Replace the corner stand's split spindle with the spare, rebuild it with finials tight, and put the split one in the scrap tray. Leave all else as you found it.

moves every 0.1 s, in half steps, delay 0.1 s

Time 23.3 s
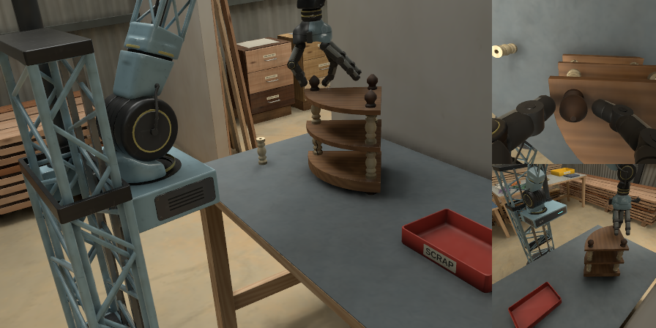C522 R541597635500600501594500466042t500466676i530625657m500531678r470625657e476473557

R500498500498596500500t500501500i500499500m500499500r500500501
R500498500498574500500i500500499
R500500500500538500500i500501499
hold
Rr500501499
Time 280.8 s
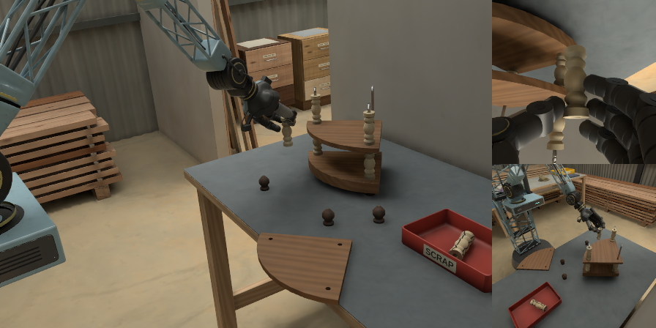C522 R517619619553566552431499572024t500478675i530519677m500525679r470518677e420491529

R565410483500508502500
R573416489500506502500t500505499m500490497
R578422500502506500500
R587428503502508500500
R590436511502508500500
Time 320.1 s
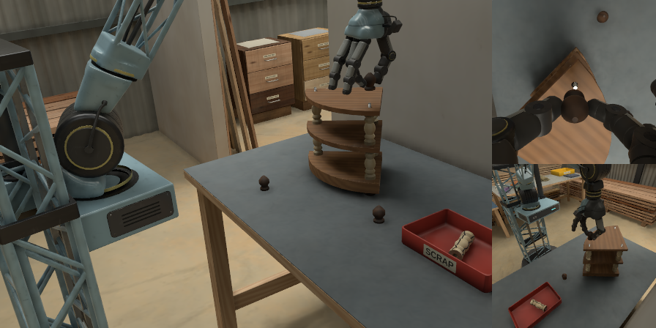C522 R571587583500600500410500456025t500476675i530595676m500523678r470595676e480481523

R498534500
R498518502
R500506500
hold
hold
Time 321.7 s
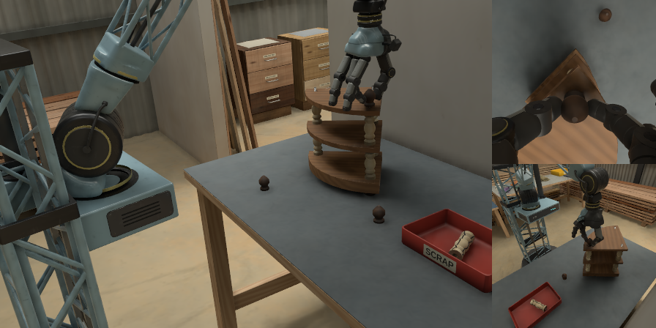C522 R571597582500600500410500457025t500476675i530595676m500523677r470595676e484483522

hold
R500500500500538500500
R500500500500576500500
R500500500500598500500
R500502500500598498500
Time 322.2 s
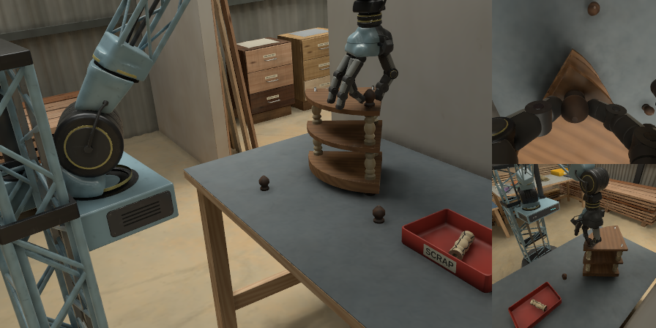C522 R571597582500600500402500479025t500476675i530595676m500524677r470595676e482483524

R500502500500598498500
R498502500500598500500
R498502500500598500500
R498504500500598500500
R498504500500596500500
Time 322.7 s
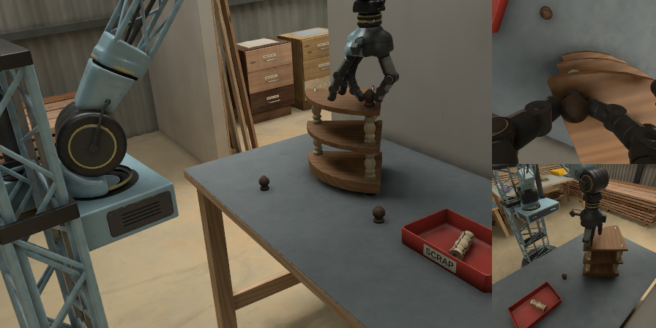C522 R571597582500600500426500567025t500476675i530595676m500523677r470595676e479482530

R498504500500596500500
R498504500498598500500
R498504500498598500500
R498504500500598500500
R496504500500596500500
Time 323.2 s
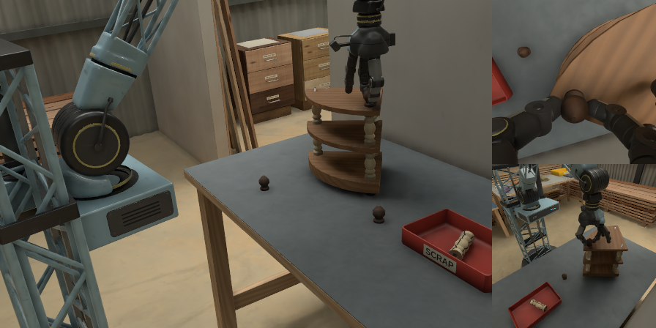C522 R571597582500600500493500600025t500476675i530595676m500523677r470595676e475481537

R496504500500596500500e483504534
R498504502500598500500
R496504502500598500500
R496504502500598502500
R498504502498596502500
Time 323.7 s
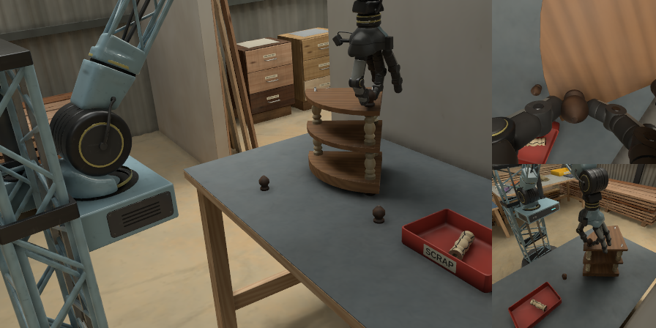C522 R570597582501600501576499565025t500476675i530595676m500523677r470595676e471482544

R498504504498596502500
R498504504500598500500
R498504502500598500500
R498504504500598500500
R498506504500596500500
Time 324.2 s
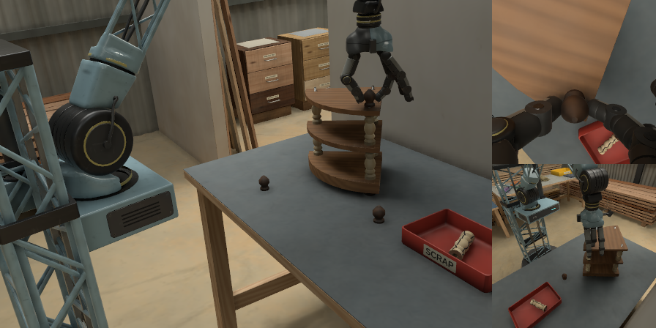C522 R570597582500600501600500494025t500476675i530595676m500523677r470595676e469483551

R498504504500596500500
R498504504500598500500
R500506504500598502500e488516541
R500504504500598500500
R500506504500596500500
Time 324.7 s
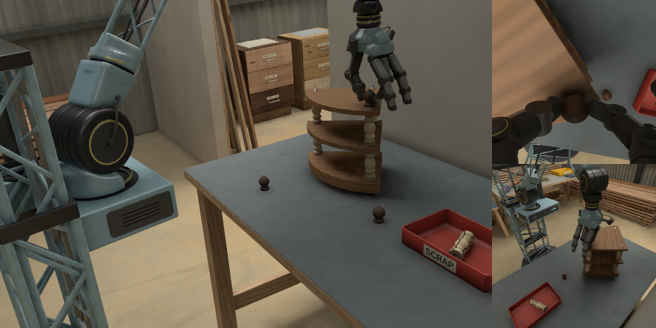C522 R571597583501600501561500421025t500476675i530595676m500524677r470595676e465486559

R500504502500596500500
R500506502500598502500
R500506502500598500500
R500504502500598500500
R500506502500596500500
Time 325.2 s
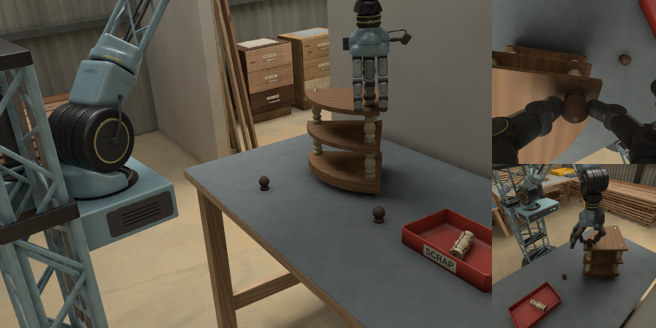C522 R571597583501600500481501402025t500476675i530595676m500524677r470595676e462490568

R500506502500598500500
R500504500502598500500e488528543
R500506500502598500500
R500506500500596500500t500516494m500472489
R500504500500574500500t500508498m500486496
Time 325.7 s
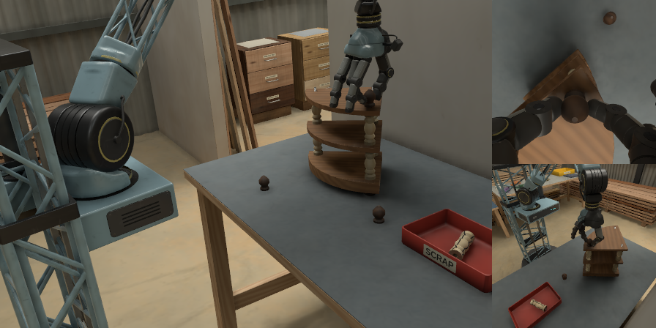C522 R571598582501600501409501458025t500476675i530595676m500524677r470595676e459496578

R500506502500538502500t500501500m500500501
Rt500499500m500501500
hold
R498504500500472500500t500499499m500500499
R498500498500436500500t500498500m500501500
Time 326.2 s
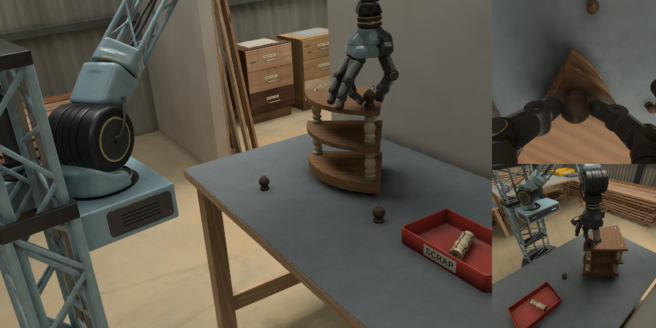C522 R571598583500600501402500481029t500474676i530595676m500526678r470595676e459499582

R498498498500408500500t500494500i500504498m500505500r500504498
R498500500500400500500t500492500i500516491m500506500r500516491
R498500500500400500500i500517491r500519489
R500500498502400500500t500496500i500516490m500502500r500519488
R500498498502400500500t500499500i500515489r500515489
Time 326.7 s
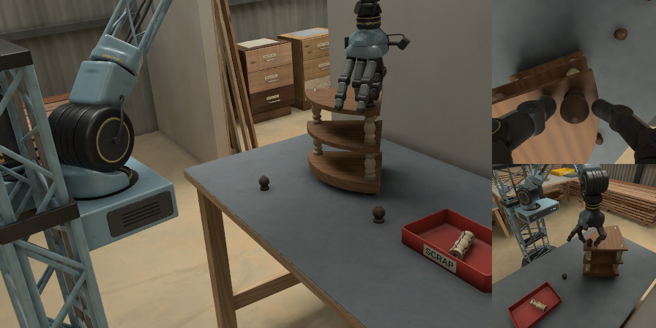C522 R570598583500600500445500416042t500466676i530610668m500531678r470610668e461493574

R500498498500400500500i500511491r500511492e510482465
R500500502500400500500i500509493r500507494
R500500502502400500500i500505496
R502498498502400500500r500502498
R500498498500400500500r500504496
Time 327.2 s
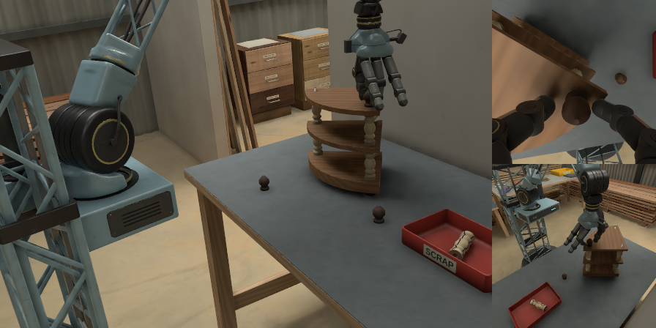C522 R571598583500600501521501402042t500466676i530624658m500531678r470622660e464488564

R500500500500400500500
R500500500500400500500
R500500498502400500500r500504496
R500500500502400500500e511492473
R500500500500402500500
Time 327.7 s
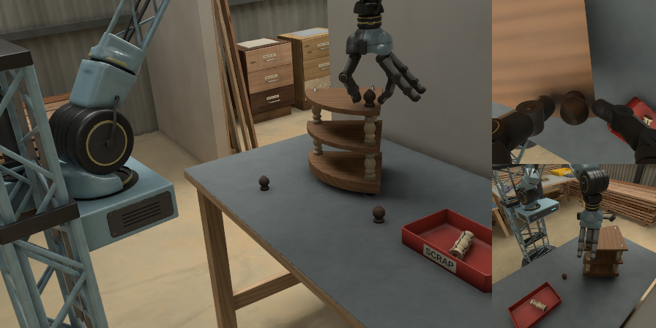C522 R571598583500600501589500454042t500466676i530625657m500531678r470622660e468485555

R500500500500404500500
R500500500500404500500
R500500498502404500500
R500498500502404500500
R500498500500404500500
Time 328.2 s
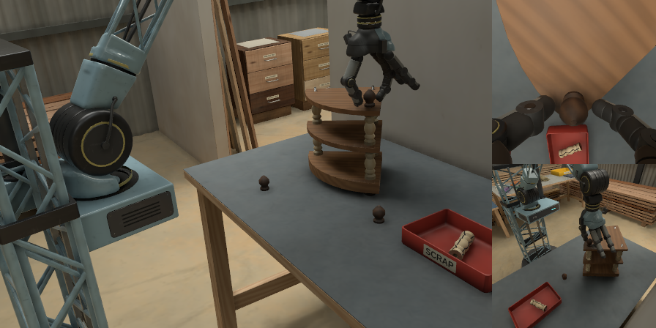C522 R571598583500600501593500537042t500466676i530625657m500531678r470622660e471483548

R500500500500404500500
R498502500500406500500
R500500500500406500500
R500498500500404500500
R500500500500404500500
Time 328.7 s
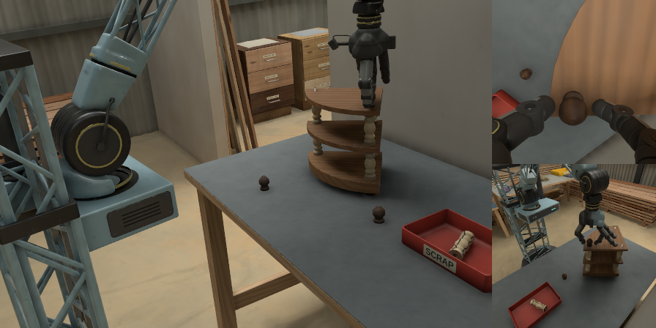C522 R571598583500600500527500596042t500466676i530625657m500531678r470622660e474482540

R500500498500404500500
R500500500500404500500e512500479
R500500500502404500500
R500500500502406500500t500502500m500499500r500503497
R500500498500406500500t500503499m500496499r500502498
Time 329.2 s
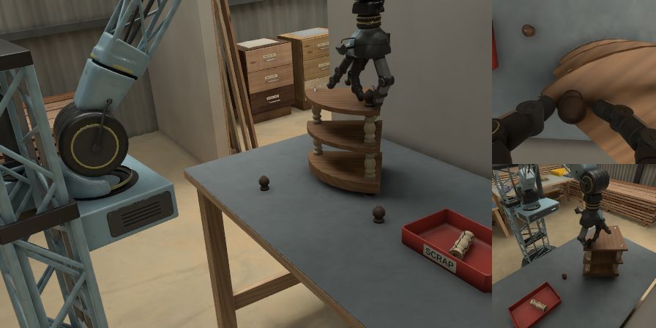C522 R571598583500600500446500584042t500466676i530625657m500531678r470622660e477482534

R500500500500406500500t500501500m500500501r500503497
R500500502500430500500t500502500m500497500r500503497
R500500500500466500500t500500501m500501500
hold
Rm500501500r500503497
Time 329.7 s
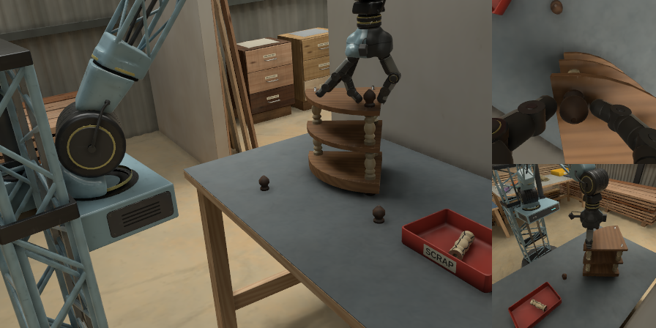C522 R571598582500600500409500542038t500468676i530625657m500529678r470620661e480482528

hold
R500498498t500503499m500498500r500505496
R498492500t500506499m500495500
R498490498
Rt500505500m500496500
R500498500t500499500m500496500
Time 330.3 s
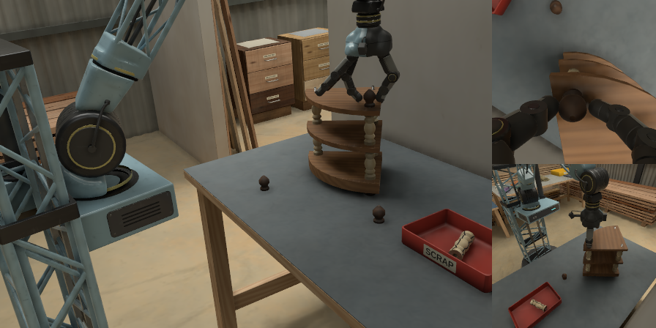C522 R570597582501600500409500542032t500471676i530625657m500527678r470622659e479482528

Rt500499500m500496500
R500500500500512500500t500501500m500499500
R500500500500546500500t500507498i500498501m500492497r500500499
R500500500500578500500t500512497i500494505m500485495r500496503
R500500500500594500500t500514496i500493506m500481493r500493506
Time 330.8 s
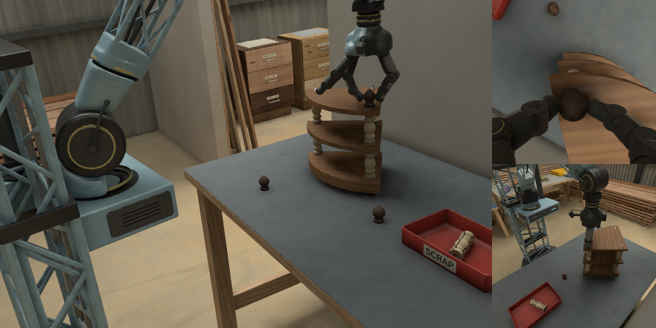C522 R570597582500600500415500553029t500472676i530624658m500524678r470622659e479482529

R500498500500596500500i500492506r500493506
R500498500500596500500t500514496i500492506m500481493r500494504
R500498500500596500500i500492506r500495503e483498532
R498498500500596500500i500492505r500495503
R498500500500596500500i500492505r500493504
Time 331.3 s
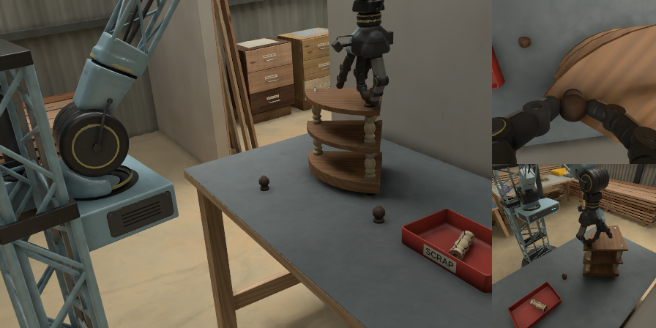C522 R571597582500600501482500598026t500473676i530613666m500523677r470610669e476481536

R498500500500596500500i500492505r500492504
R498500500500596500500i500492505r500493504
R498500500500596500500i500493504r500494503
R498500500500596500500i500496502r500494503
R498500500500596500500
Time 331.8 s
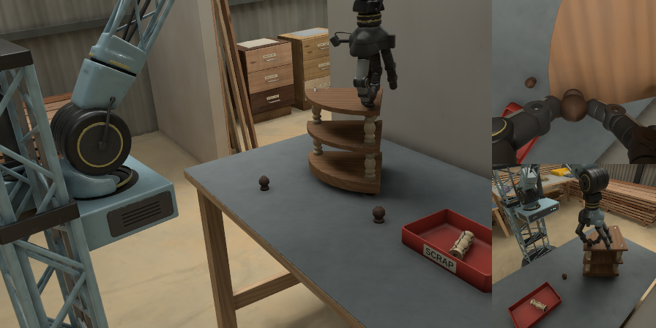C522 R571597582500600501562499579026t500474676i530601674m500523678r470601674e472482543

R498500500500596500500i500498501r500496501
R498500500500596500500
R498500500500596500500
R498500500500596500500
R498500500500596500500
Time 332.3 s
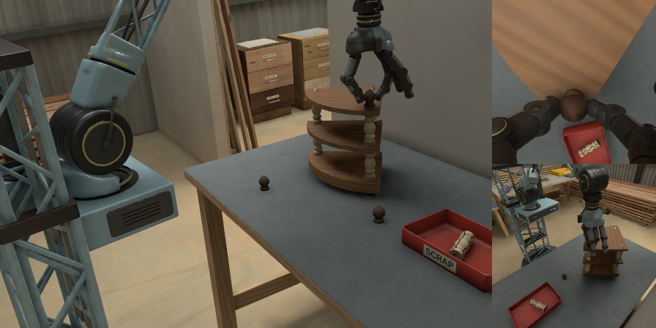C522 R571597582501600501600499507026t500474676i530598675m500523678r470595676e469482550

R498500500500596500500e486512538
R498500500500598500500
R498500500500598500500
R498500500500600500500
R498500500500600502500
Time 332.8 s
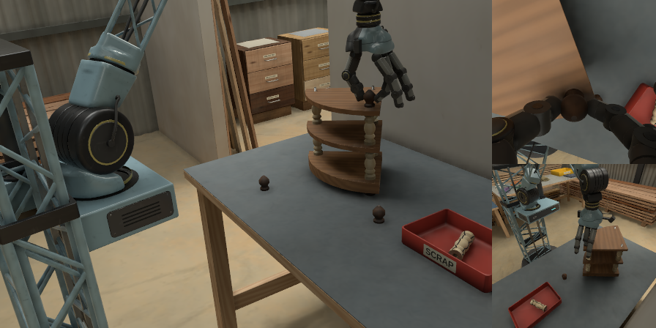C522 R571597582501600501571500429026t500474676i530598676m500523678r470595676e465485558

R498500500500600502500
R498500500500600500500
R498500502500600500500
R498500500500600500500
R500500500500600500500e486524544
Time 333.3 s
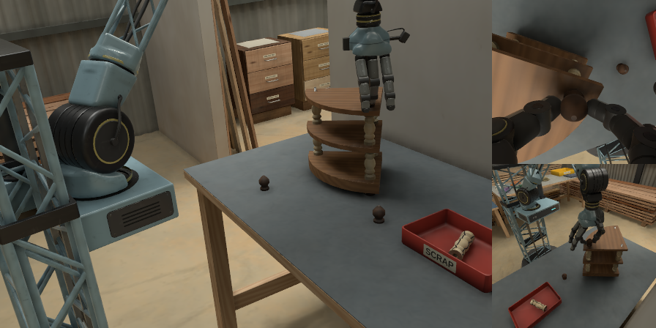C522 R570597582501600500500500400026t500474676i530598676m500523678r470595676e462489567

R498500502500600500500
R498500502500600500500
R500500502500600500500
R500500502500602500500
R500500502500590500500t500508497m500486495
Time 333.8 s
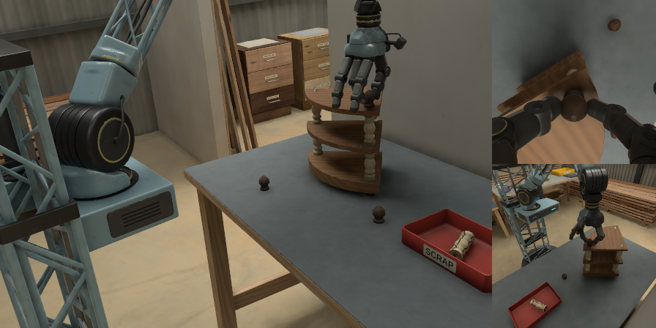C522 R570597582500600500418500443026t500474676i530598676m500523678r470595676e459495577

R500500502500554500500t500502499m500497499
Rt500499500m500501500
hold
R500500500502488500500t500499500
R500500498502452500500t500499500m500501500
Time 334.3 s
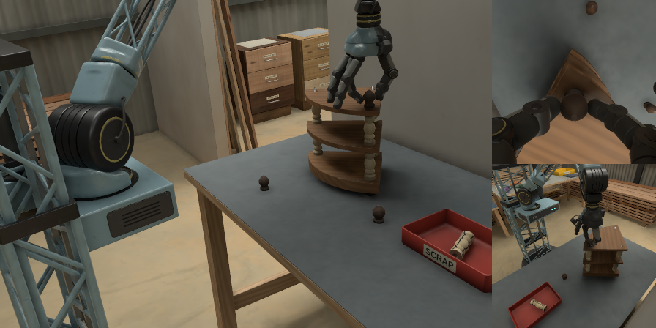C522 R570597582500600500402500482029t500473676i530598676m500525678r470595676e459498581

R500500496500418500500t500496500i500502499m500503500r500502499
R500500498500402500500t500494500i500512493m500507500r500513494
R500500500500400500500i500516490m500505500r500517491e511478467
R500498500500400500500i500516490r500520488
R500498500500400500500i500515489r500516489
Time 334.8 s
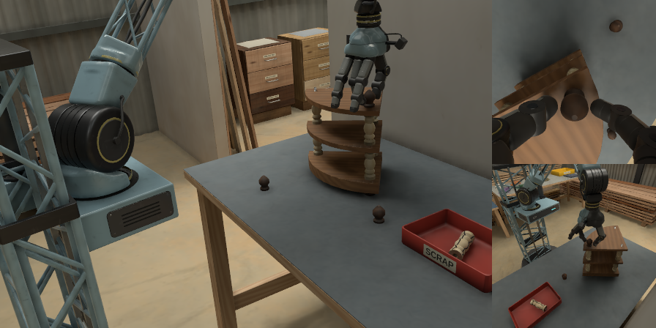C522 R570597583500600501426500433038t500469676i530604672m500530678r470602673e461493574

R500500500500400500500i500511491r500513491
R500500498500400500500i500508493r500508494
R500500500500400500500
R500498500502400500500
R500498500502400500500r500501499
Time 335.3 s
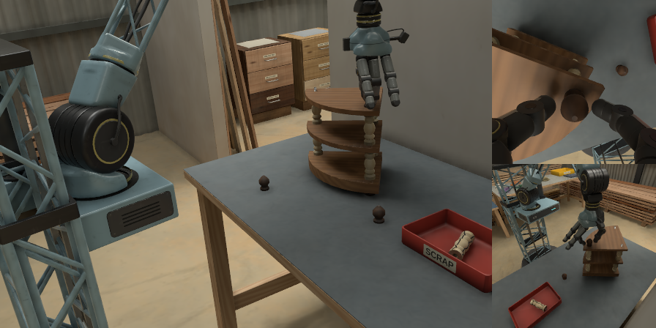C522 R570597582500600500513500401042t500466676i530623658m500531678r470624658e464488565

R500500498500400500500
R500500500500400500500
R500500500500402500500
R500498500502402500500e511492473
R500498500502404500500
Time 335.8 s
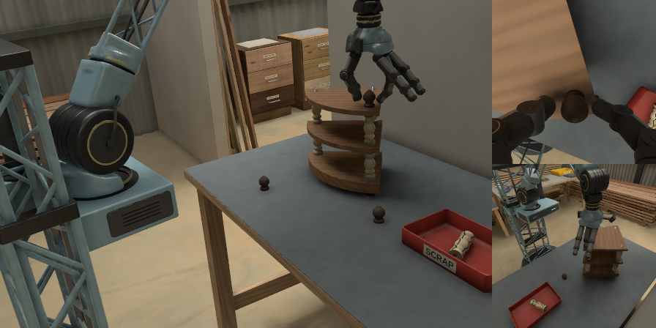C522 R571597582500600500585500447042t500466676i530624657m500531678r470624657e467484555

R500500500500404500500
R500500500500404500500
R500500500500404500500
R500500500500406500500
R500500500500406500500
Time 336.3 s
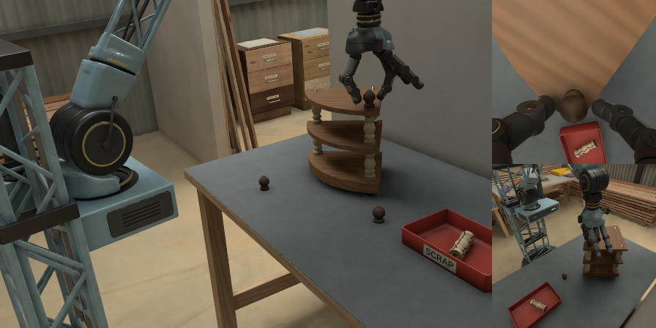C522 R570597583500600501596499528042t500466676i530624657m500531678r470624657e470483548

R500500500502404500500
R500500500502404500500
R500500498500404500500
R500500498500404500500
R498498500500404500500
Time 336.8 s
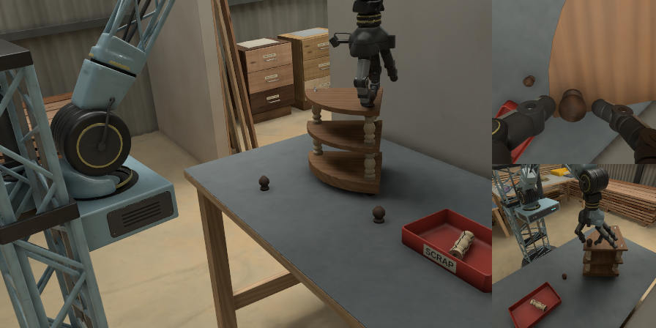C522 R571597582500600501543499590042t500466676i530624657m500531678r470624657e473482541

R500498500500406500500
R500500500500406500500
R500500500500404500500e512500481
R500500498500404500500t500501500
R500500500500404500500t500502499m500497499
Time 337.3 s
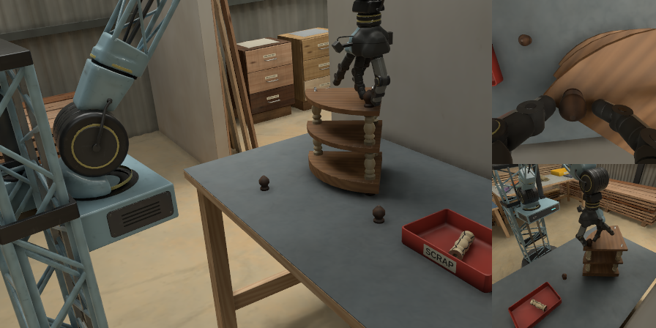C522 R570597583500600501470499595042t500466676i530624657m500531678r470624657e476481534

R500500500502406500500t500505499i500496503m500492498r500497503
R500500500502416500500t500502500i500501500m500498500r500499500
R500500498500448500500t500500501m500502501r500501499
R500500500r500502498
Rt500499500
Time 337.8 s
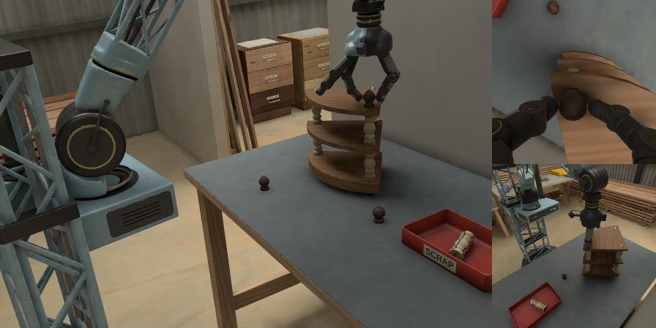C522 R570597582500600501410500544036t500469676i530624658m500528678r470623658e479482528

hold
Rt500501500m500499500
R498500500t500505500m500496500
Rm500495500
Rt500505500m500495500
Rt500501500m500495500
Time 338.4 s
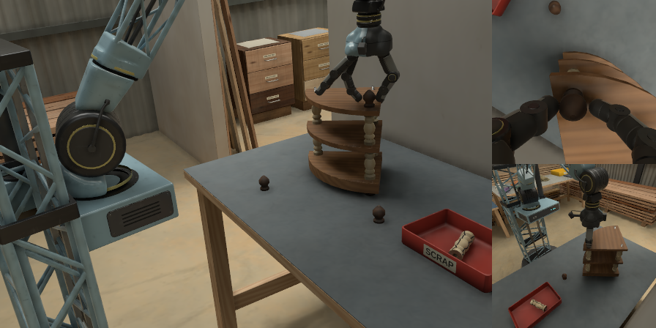C522 R570597582500600501410500543035t500470676i530625657m500528678r470625657e479482528

Rt500499500m500495500
R498500500t500505498i500499501m500494498r500499501
R498500500500526500500t500511497i500493506m500487495r500493506
R500500498500564500500t500516495m500481492
R500500500500590500500i500492506r500492506
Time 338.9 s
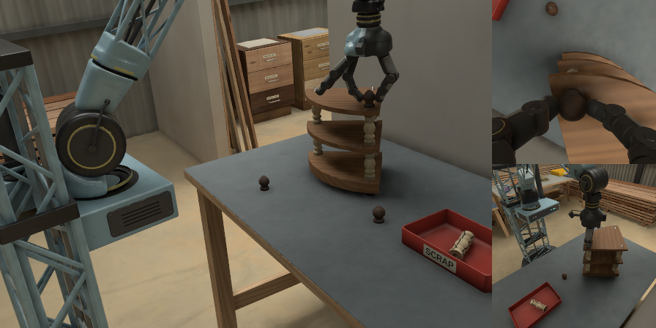C522 R570597582500600501415500553027t500472676i530621660m500523678r470621660e479481529

R500500500500596500500t500515495i500492506m500481493r500492506
R498500500500596500500i500492506r500492506
R498500500500596500500i500492505r500492505
R498498500500596500500i500492505r500492505
R500500500500598500500i500492505r500492505
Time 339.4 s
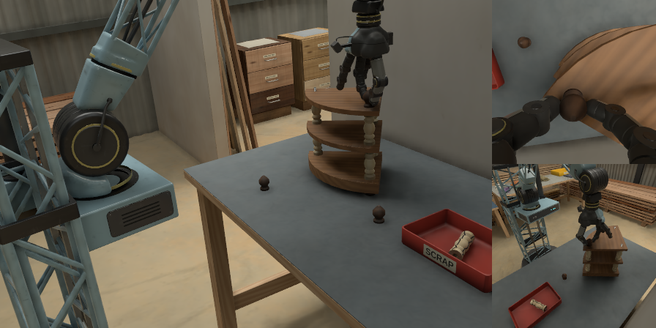C522 R570597582500600501482499598026t500473676i530609669m500523678r470609669e476481535

R500500500500598500500i500492505r500492505
R498500500500596500500i500492505r500492505
R498500500500596500500e483502534
R498500500500596500500
R498500500500596500500
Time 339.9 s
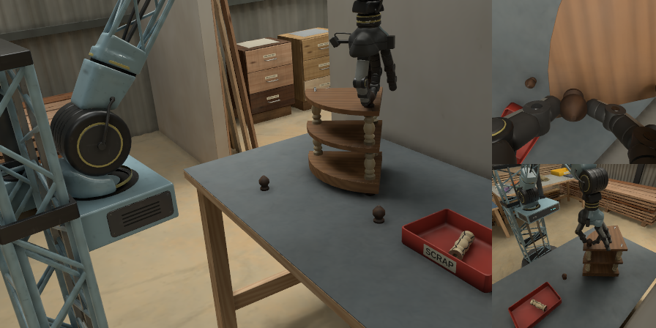C522 R570597582501600501562499579026t500473676i530599675m500523678r470599675e472481542

R498500500500596500500
R498500502500598500500
R498500502498598500500
R498500502500596500500
R498500502500596500500
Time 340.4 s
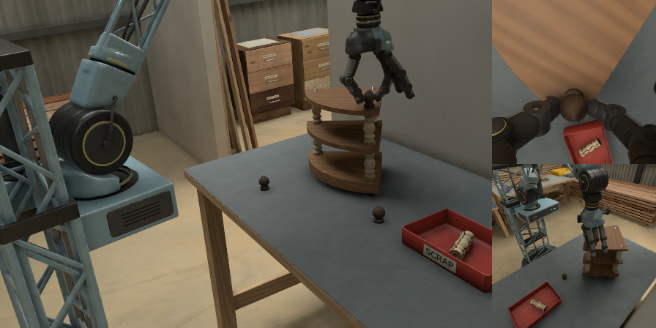C522 R570597582501600500600499506026t500474676i530598676m500523678r470598676e469482549

R498500502500596500500
R498500502500598500500
R498500502500598500500
R500500502500600500500e486516540
R500500502500600500500
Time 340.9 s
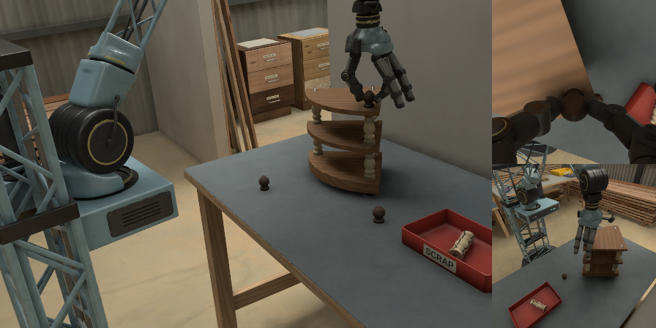C522 R570597582501600500577499436026t500474675i530598676m500524678r470598676e466484557

R500500502500600500500
R500500500500600500500
R500500500500602500500
R500500500500602500500
R500500500500600500500
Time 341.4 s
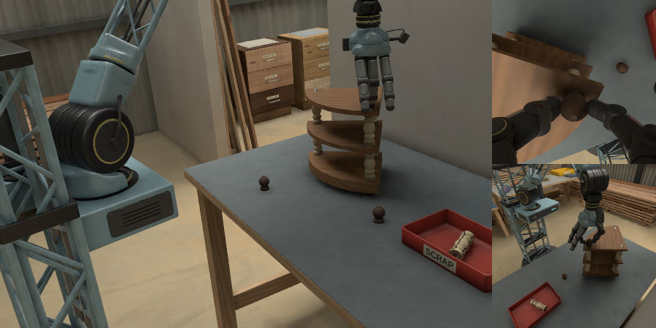C522 R570597582500600500490500400026t500474675i530598676m500524678r470598676e463488566

R498500500500600500500
R498500500500600500500e486524542
R500500500500600498500
R500500500500600498500
R498500500500598500500t500511496m500481493r500500499
